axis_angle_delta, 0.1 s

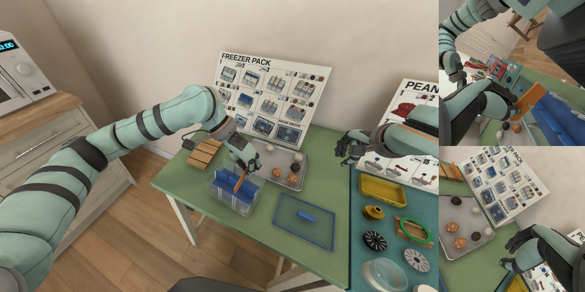R 482 -238 153, 0 0 -100, 100 0 0, 18, tips 13 24 105, 20 54 105, 6 55 106. L 418 5 137, 11 -17 -98, 41 90 -11, 0, tips 13 -36 104, 21 -45 105, 5 -45 105. Base. Camera 149 16 500, 67 15 -72, 19 -98 -3

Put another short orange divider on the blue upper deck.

right position: 0.0 0.0 0.0; gripper: 1.8; thumb: 0.0 0.0 0.0
left position: 0.3 0.1 -0.7; rotation: -0.14 0.99 0.00 0.8; thumb: 0.5 -3.4 -2.2; index: -0.5 1.9 -1.0; middle: -0.1 1.8 -1.1
base: 0.0 0.0 0.0
